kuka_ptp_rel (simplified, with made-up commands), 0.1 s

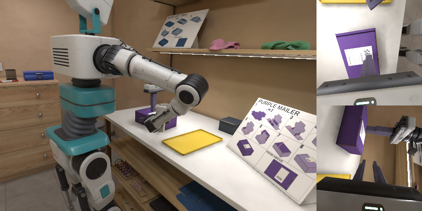R joints 53 72 -119 127 -78 -60 42, 421 -206 139, 91 40 -7, 7 2 100, 28. L joints 105 -3 -120 79 112 -64 -18, 454 -44 112, 0 0 -100, -100 1 0, 0. Torso joints 405. Base. Camera -373 -859 459, 71 66 -26, 69 -72 5

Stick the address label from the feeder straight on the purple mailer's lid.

R: PTP_REL {A1 0.04, A2 0.13, A3 0.00, A4 0.09, A5 -0.04, A6 0.06, A7 0.05}
L: PTP_REL {A1 1.46, A2 2.22, A3 0.41, A4 1.30, A5 0.53, A6 -0.92, A7 -1.12}
L: GRIP(22.0)
